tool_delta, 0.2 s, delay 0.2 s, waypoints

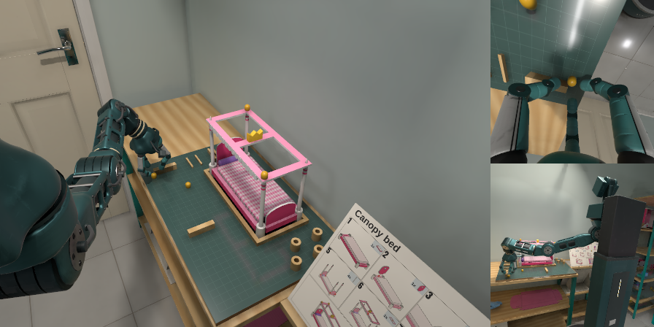R -299 731 889, 0 100 8, -97 2 -25, 35, tips 0 -30 152, 20 12 151, -20 12 152. Base. Camera 790, 1 62 78, 100 -2 0

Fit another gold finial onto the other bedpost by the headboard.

R501499505500500500493t500507499i495497498m505497498 B500500499
